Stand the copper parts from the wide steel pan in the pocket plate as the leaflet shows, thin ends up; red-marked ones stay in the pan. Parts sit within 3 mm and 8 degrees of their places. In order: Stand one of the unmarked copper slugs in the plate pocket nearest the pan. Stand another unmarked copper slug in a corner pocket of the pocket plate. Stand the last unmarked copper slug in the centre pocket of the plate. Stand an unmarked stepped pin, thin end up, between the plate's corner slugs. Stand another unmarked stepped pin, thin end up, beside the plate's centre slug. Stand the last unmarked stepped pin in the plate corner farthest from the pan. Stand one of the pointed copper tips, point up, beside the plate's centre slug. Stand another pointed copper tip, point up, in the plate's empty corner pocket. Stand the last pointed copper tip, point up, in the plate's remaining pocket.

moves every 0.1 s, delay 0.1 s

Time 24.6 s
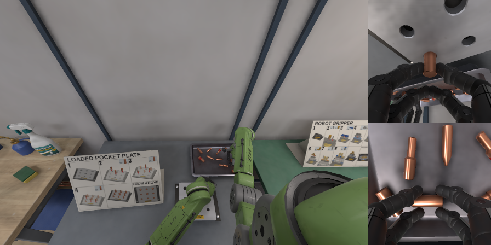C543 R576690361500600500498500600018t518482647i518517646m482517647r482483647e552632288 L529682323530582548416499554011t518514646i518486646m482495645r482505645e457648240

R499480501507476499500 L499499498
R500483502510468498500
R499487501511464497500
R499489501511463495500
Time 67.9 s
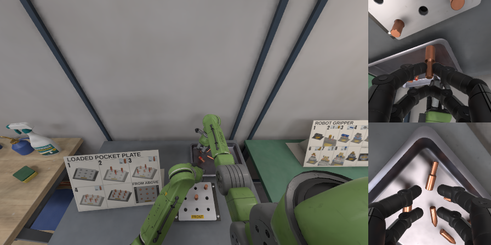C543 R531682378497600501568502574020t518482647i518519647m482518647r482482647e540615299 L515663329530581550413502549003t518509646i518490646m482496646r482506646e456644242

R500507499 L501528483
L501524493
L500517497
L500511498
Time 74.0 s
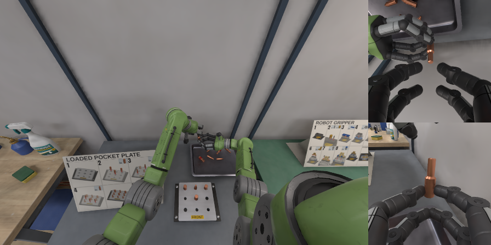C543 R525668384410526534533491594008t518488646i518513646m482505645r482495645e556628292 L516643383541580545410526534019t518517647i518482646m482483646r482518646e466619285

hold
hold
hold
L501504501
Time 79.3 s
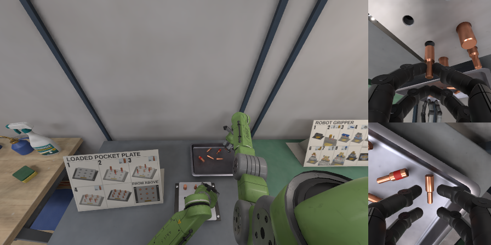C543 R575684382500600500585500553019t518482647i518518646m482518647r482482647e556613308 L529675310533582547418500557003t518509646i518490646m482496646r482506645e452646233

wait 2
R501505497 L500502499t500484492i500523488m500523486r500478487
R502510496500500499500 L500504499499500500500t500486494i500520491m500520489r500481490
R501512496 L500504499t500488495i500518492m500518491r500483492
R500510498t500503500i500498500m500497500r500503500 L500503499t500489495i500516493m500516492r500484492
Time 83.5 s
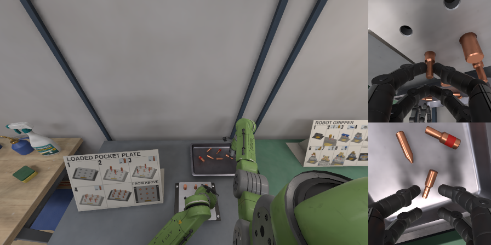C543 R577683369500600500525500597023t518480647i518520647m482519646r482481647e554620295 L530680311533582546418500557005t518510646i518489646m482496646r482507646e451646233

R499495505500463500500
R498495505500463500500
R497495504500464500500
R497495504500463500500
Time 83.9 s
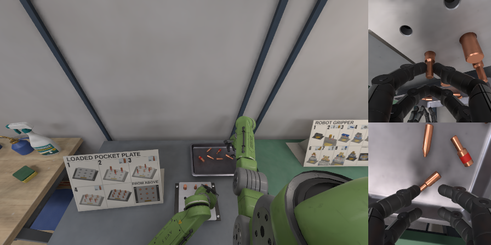C543 R577681372500600500472500596023t518480647i518520647m482519646r482481647e555620298 L530680311533582546418500557005t518510646i518489646m482496646r482507646e451646233

R496495503500463500500
R495495503501463500500
R495494503501463500500
R495495502500466500500
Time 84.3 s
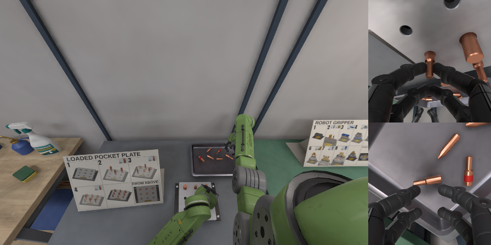C543 R576680374500600500428500569023t518480647i518520647m482519646r482481647e555621299 L530680311533582546418500557005t518510646i518489646m482496646r482507646e451646233

R496496501500478500500
hold
hold
hold
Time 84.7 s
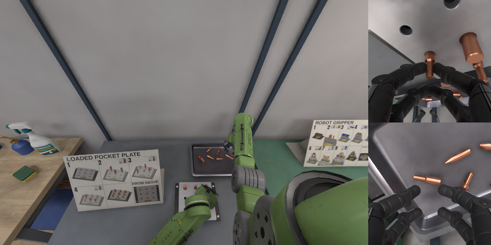C543 R575679375500600500409500542023t518480647i518520647m482519646r482481647e554621300 L530680311533582546418500557005t518510646i518489646m482496646r482507646e451646233

R497498500500486500500
R495497501500471500500
R493497501500463500500
R493500500500463500500
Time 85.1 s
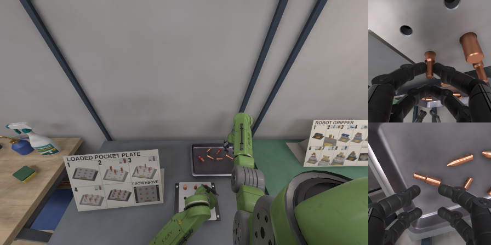C543 R574678375500600500403499523023t518480647i518520647m482519646r482481647e554622301 L530680311533582546418500557005t518510646i518489646m482496646r482507646e451646233

R493502498500463500500
R493503498500463500500
R493503497500463500500
R494503496500464500500
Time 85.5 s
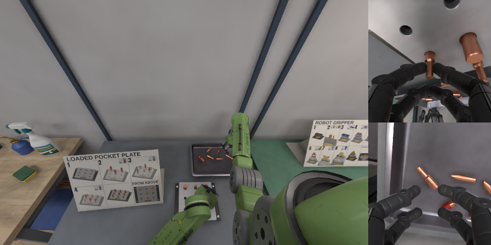C543 R571679375499600500404499471023t518480647i518520647m482519646r482481647e553624301 L530680311533582546418500557005t518510646i518489646m482496646r482507646e451646233

R495505495501463500500
R495506495501465500500
R497509496500477500500
R499509498500490500500
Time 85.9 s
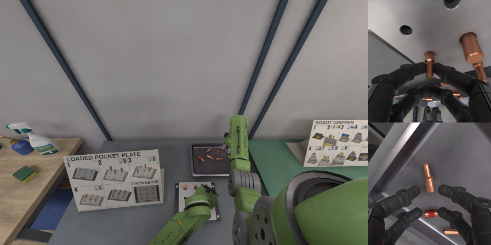C543 R569681374499600500431500427023t518480647i518520647m482519646r482481647e552627299 L530680311533582546418500557005t518510646i518489646m482496646r482507646e451646233

R499506499500497500500
hold
hold
hold
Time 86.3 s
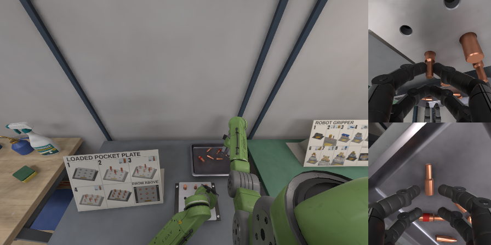C543 R569684374499600500439499421023t518480647i518520647m482519646r482481647e552628299 L530680311533582546418500557005t518510646i518489646m482496646r482507646e451646233

R498502500 L499500499t500496498i500507497m500506497r500494497
R497504501 L499501499t500499500i500501500m500501500r500499500
R496507502 Lt500501500i500499500m500499500r500501500
R496508502501500499500 Lt500502500i500498500m500498500r500501500
R497509501 Lt500502500i500498500m500498500r500502500
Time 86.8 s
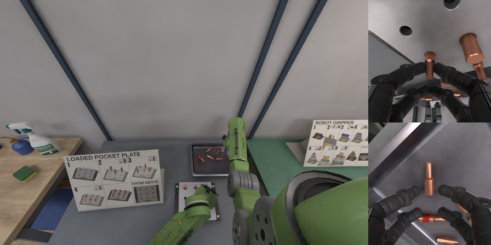C543 R568686374499600499438499421023t518480647i518520647m482519646r482481647e552628299 L529681311533582546418500557007t518511647i518488647m482494647r482508646e451646233

R498509499 Lt500503500i500497500m500497500r500503500
R499507499 Lt500505500i500494500m500490500r500508500
R499506499t500503500i500497500m500498500r500503500 L500498499t500504500i500495500
R499504499t500505500i500495500m500496500r500505500 L500494499i500498500r500506500
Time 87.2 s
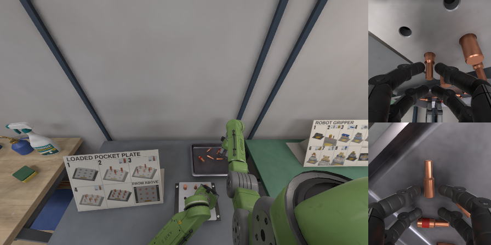C543 R567690375500600500438500421023t518480647i518520647m482519646r482481647e551630299 L529681311533582546418500557014t518515647i518485646m482490647r482512646e451646233

Rt500505500i500495500m500496500 L499487499m500496500
R499502498t500505500i500495500m500496500r500505500 L499477500
Rt500505500i500495500m500496500r500505500 L499469503
Rt500503500i500495500m500496500r500505500 L498465510
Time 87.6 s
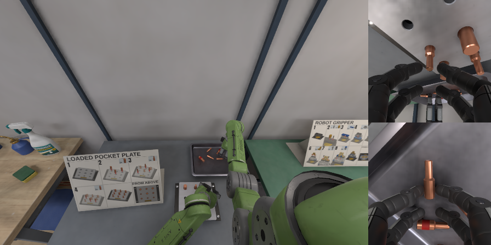C543 R567691375500600500438501421013t518486647i518515646m482515646r482486647e551630299 L529676311533582547418500557019t518517647i518482646m482483647r482517646e452646234

Rt500500499i500501500m500496500r500505500 L497467516
Rm500495500r500505500 L497476517
Ri500501500r500505500 L498486513
Rm500495500r500505500 L499493507
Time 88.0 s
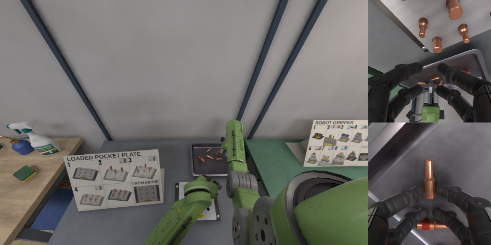C543 R567691375501600500438501421012t518486647i518515646m482511646r482491647e551630300 L529663316533582547418501557019t518517647i518483646m482482647r482517646e457643239

Rm500495500r500503500
Rt500502499i500496498m500496498r500504498 L499499499
Rt500510496i500484494m500486493r500515492 L499500498
R499501498t500517492i500475488m500476486r500525485 L499500499
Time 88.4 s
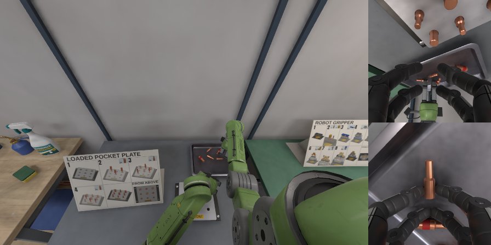C543 R567691375500600501438501421012t518486646i518515646m482507647r482494647e551630299 L528662318533582546418500557019t518517647i518483646m482482647r482517646e458642240

R500498498t500519491i500473486m500474484r500527483 L499498502
R500492499t500519491m500474484 L498497505
R500482499500501500500 L497494509
R500473499500504501500 L496492513
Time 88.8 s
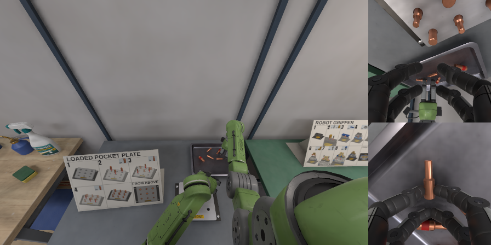C543 R567690375500600500438500421008t518488646i518512645m482506645r482496645e551630299 L528661319533582546418501557019t518517647i518483646m482482647r482517646e458642240

R500467500501514506500 L495490519500499499500
R501464501502524511500 L494489523500498498500
R501467502502531515500 L492487527499497497500
R500473503501534517500 L492486529499496497500
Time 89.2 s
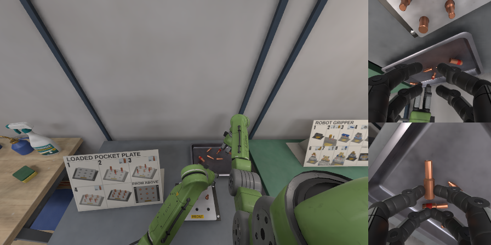C543 R568678375493600503425497434008t518488646i518512645m482506645r482496645e553625299 L527658327533582547417502556019t518517647i518483646m482482647r482517646e461640245

R498478503498535518500 L492486530499496496500
R496481502497534519500 L492485530499496496500
R493484502495533520500 L491485530498496496500
R490488502493532520500 L491485529498495496500
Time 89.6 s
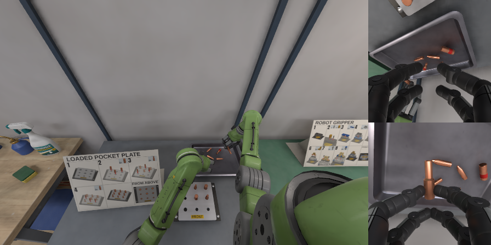C543 R566669377472595511406475476008t518488646i518512645m482506645r482496645e558619298 L524652340535581546415507551019t518517647i518483646m482482647r482517646e463637254

R489491502491531521500 L491485529499495496500
R487494501490531521500 L492485529499496496500
R486496501489530522500 L492486529499496496500
R485498501487528522500 L491486529498496496500
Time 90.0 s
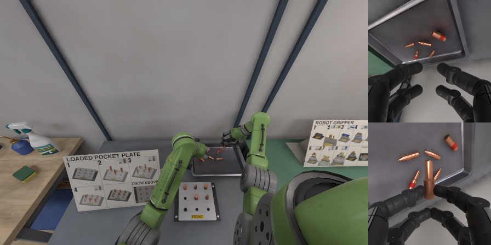C543 R561665379452586518417449522008t518488646i518512645m482506645r482496645e560616296 L521647352536581546412514546019t518517647i518483646m482482647r482517646e465632263

R484500501485527523500 L491486529498496496500
R483501500484526523500 L492485529499496496500
R482501499483524524500 L492486529499495496500
R482501499482523524500 L492487529499496496500
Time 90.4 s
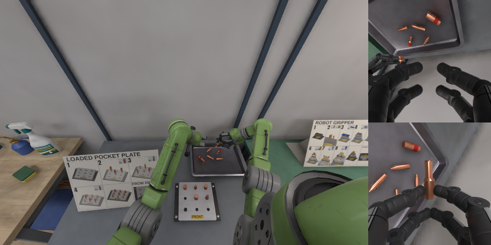C543 R554665380435572525453436561008t518488646i518512645m482506645r482496645e562615295 L518641365538580546411520540019t518517647i518483646m482482647r482517646e466626273

R481501499480521524500 L493489529499497497500
R479501499479520525500e500510499 L495493527499497498500e501489514
R478501499478518526500e499509499 L500499523500498498500e502490518
R477501499477517526500 L503506517
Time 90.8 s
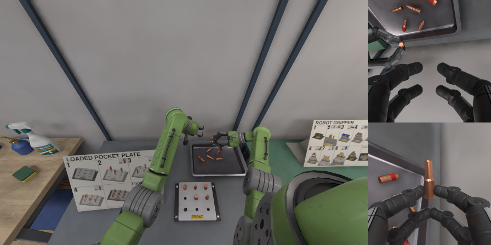C543 R546664380421554530497449586008t518488646i518512645m482506645r482496645e562616293 L515637378540579546410525535019t518517647i518483646m482482647r482517646e466619282

R474498500476515526500 L504507510
R471499500476513525500 L503508504
R469497502482509520500
R469496504488505514500
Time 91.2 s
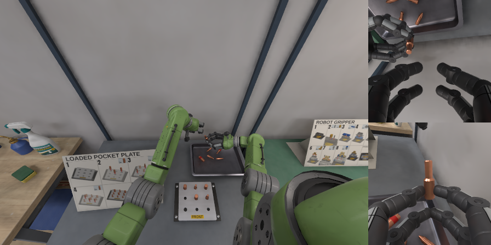C543 R536664381412534533530485594008t518488646i518512645m482506645r482496645e560617293 L517639383540579546410525535019t518517647i518483646m482482647r482517646e467616286

R475495504494502507500 L499500498
R483496503 L499500499
R491498502i500475488
hold
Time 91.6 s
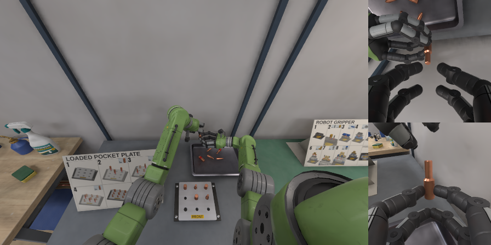C543 R526662383410526534535501594008t518488646i518512645m482506645r482496645e557617294 L517640383540579546410525535019t518517647i518483646m482482647r482517646e467617286

hold
hold
Re501495503 L501503501e500493500
L502508504500499499500e501493502
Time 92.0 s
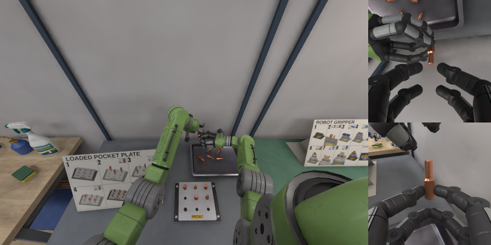C543 R525662383410526534535500594008t518488646i518513646m482506645r482496645e557617294 L517640383540579546410525535019t518517647i518483646m482482647r482517646e467617286

L504513506e502495504
Re500500501 L505516507499500499500e503500507
L505511507
L504510505t500497500i500502500m500503500r500498500
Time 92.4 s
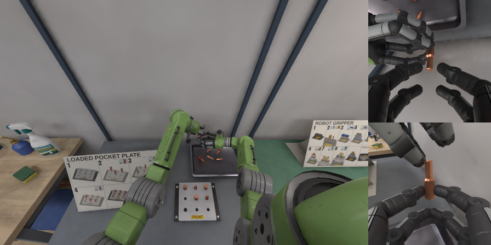C543 R525664384410526534535500594008t518488646i518513646m482506645r482496645e557618295 L519646387541579546410527534019t518517647i518483646m482482647r482517646e468616287

L503506502t500495500i500505500m500505500r500495500
L502503501t500495500
Lt500495500i500505500m500505500r500495500
Lt500495500i500505500m500505500r500495500
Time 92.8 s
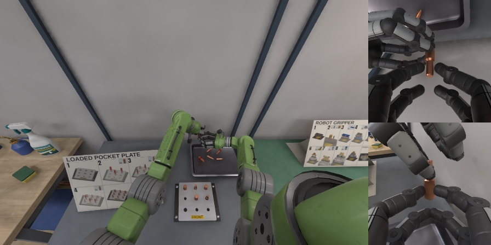C543 R525663383410526534535500594008t518488646i518513646m482506645r482496645e557617295 L521649388541579546410527534011t518513647i518486646m482486647r482514646e469616288

Lt500495500i500505500m500505500r500495500
Lt500500499i500500499m500505500r500495500
Lt500501499i500500499m500505500r500495500
Lt500494498i500507497m500504498r500496498
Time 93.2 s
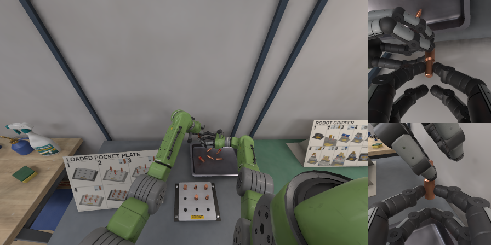C543 R525663383410526534535500594008t518488646i518513646m482506645r482496645e557617295 L521649389541579546410527534007t518511647i518488647m482492647r482508647e469616289

Lt500486495i500518493m500514493r500486493
L499499498t500480491i500527487m500524486r500477486
Lt500478489i500530484m500526484r500474484
hold
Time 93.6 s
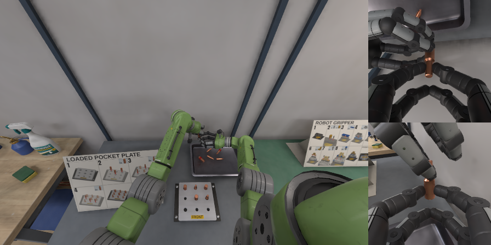C543 R525663383410526534535500594008t518488646i518513646m482506645r482496645e557617295 L521649389541579546410527534004t518509647i518489646m482495646r482505645e469616288

Rt500515493i500479491m500480489r500520489 Lr500475485
Rt500497502i500497500m500498500r500502500
Rt500469507i500523506m500533508r500468508
Rt500451504i500551503m500560503r500439503
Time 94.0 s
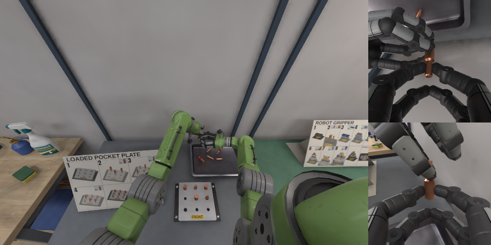C543 R525663383410526534535500594009t518487646i518513646m482506646r482495646e557617295 L521649389541579546410527534003t518508647i518489646m482495645r482505645e469616288

Rt500450499i500556499m500560499r500445501
Rt500467494i500539495m500540493r500462495
Ri500519496m500518495r500479495 Lm500524485r500476485
Ri500508497r500488496 Lm500523485r500477485
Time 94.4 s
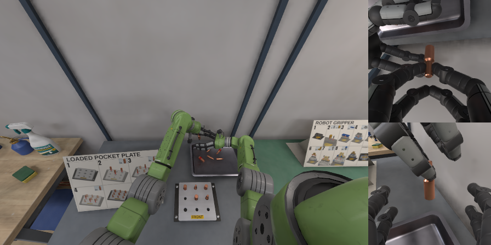C543 R525663383410526534535500594118t518433649i518566649m482567649r482438650e557617295 L521649388541579546410527534003t518508647i518489647m482495645r482505645e469616288

Ri500503499 Li500530483
R500498498t500502501i500499500m500499500r500499499
R505497496t500515500i500493500m500493500r500506500 L495498500
R511496494t500513500i500488500m500489500r500512500 L490498501
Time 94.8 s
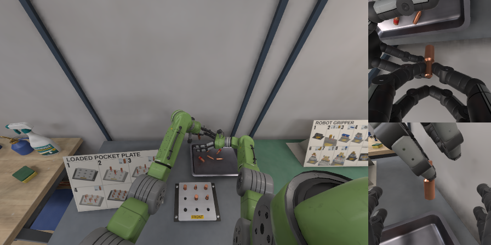C543 R525663383410526534535500594126t518427647i518574647m482573647r482427647e557617295 L521649389541579546410527534003t518508647i518489646m482495645r482505645e469616288

R519498490506498496500t500509499i500489500m500489500r500511500 L483498496r500476486
R524501488514496490500t500504499i500490499m500490499r500510499 L477499488m500524486
R522504489521493484500t500504500i500489500m500490500r500511500 L479501474501500501500
R515505492526491480500t500504500i500489500m500489500r500511500 L485503461501500502500
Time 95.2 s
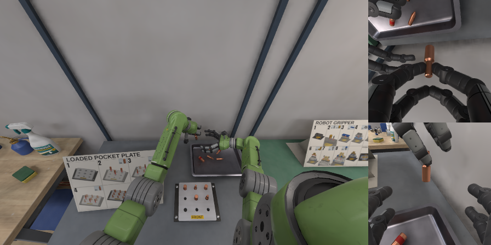C543 R532663380411529534533490594102t518441647i518560647m482560647r482440647e559617292 L515649387541579546410527534003t518508647i518489646m482495645r482505645e465618286

R509504495528489479500t500505500i500488500m500489500r500512500 L490505453501500503500
R507504497528487478500t500507500i500489496m500489498r500511496 L493505451501500503500
R506504498527486478500t500508500i500489492m500489493r500512492 L495506451501500504500
R505504497526485478500t500508500i500488486m500488487r500513486 L495507452501500504500
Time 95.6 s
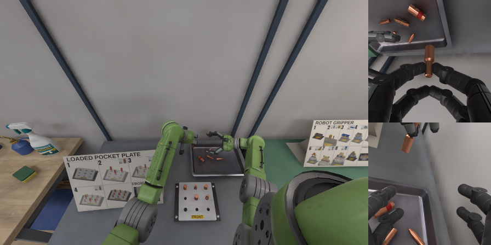C543 R538666379416541535510448585081t518448647i518545646m482546646r482455646e559620289 L510651371538579548409523534003t518508647i518489646m482495645r482505645e462628272

R504503497526484478500t500508496i500488487m500488486r500511487 L495507452501500505500
R502503497525483478500t500508492i500489492m500489490r500510492 L495506451501501505500
R501503496524482478500t500509489i500490497m500490496r500510497 L495506451501501504500
R501504495524481478500t500512488i500490499m500490499r500511499 L495506451501500504500
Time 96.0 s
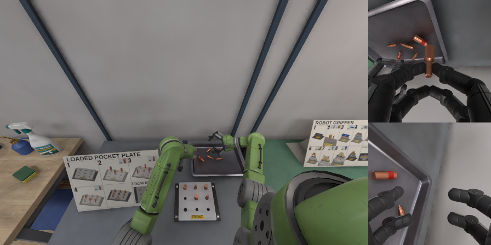C543 R540668378423554534472424558054t518459643i518530631m482530632r482470631e557623287 L507654351533580550408516535003t518508647i518489646m482495645r482505645e458635256

R501504495523480479500t500511492m500489500r500507500 L494507451501500505500
R500504496522479479500t500508496i500495500m500495500r500505500 L495506452501501505500
R499505496521478479500t500506499i500495500m500495500r500504500 L495507452501501504500
R498506495521477479500t500505499m500498500 L495507451501500504500
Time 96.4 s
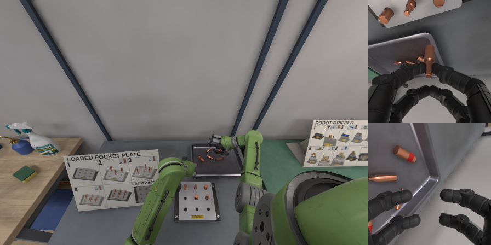C543 R541670377432565533437425519031t518473631i518520630m482519631r482480631e554626285 L505656332528581551407510535003t518508647i518489646m482495645r482505645e453639240

R497506494520476479500t500507499 L495507451501500504500
R497506494519475479500t500506500 L495507451501500504500
R497507494517475479500t500505500 L495512454501501504500
R496508494516474479500t500501499i500497498m500496498r500504498 L495517457500501503500
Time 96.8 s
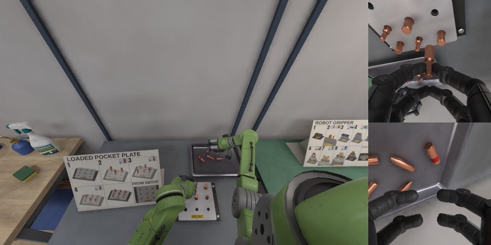C543 R541674375442575531418448475020t518480631i518517630m482517631r482483630e552629283 L503659313523581553407504535003t518508647i518489646m482495645r482505645e443640225

R496510494515473480500t500501500i500501500m500499500r500500501 L496522467500500502500
R496511494514472480500t500501500i500501500r500499500 L497525479
R496514495513473481500m500502501 L499524490
R497518495511475483500r500499500 L499521496
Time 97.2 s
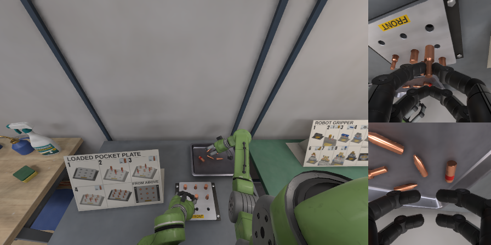C543 R540678373454584528425481436018t518482630i518516630m482516630r482484630e549632281 L501667300521582554407500536003t518508647i518489646m482495645r482505645e433640217

R498518496507483489500m500501500 L500515498
R499514498 L500509499
R499508499 L500504499
R500503499500500500500 L500502499
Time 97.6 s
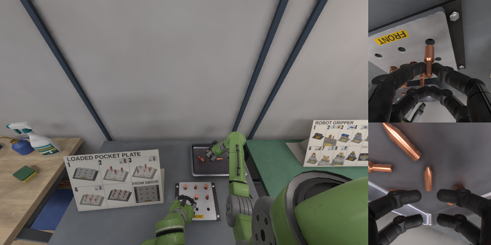C543 R539685372461588527442500418017t518483630i518517630m482517631r482483630e547635280 L501674299521582554407500536003t518508647i518489646m482495645r482505645e431640216

hold
hold
R497500500 L499501498
R495502502 L498502498499500499500t500481490i500527486m500522487r500478488
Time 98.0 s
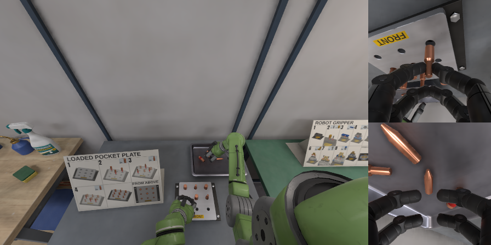C543 R539686372461588527442500418017t518483630i518517630m482517631r482483630e547635280 L501675299521582554407500536003t518508647i518489646m482495645r482505645e431641216

R493504504 L498503499t500483491i500526487m500521489r500480489
R493506505 L499503499i500524488m500519489
R494508504 L500504499t500484492i500523489m500518490r500482490
R497510501 L500504499
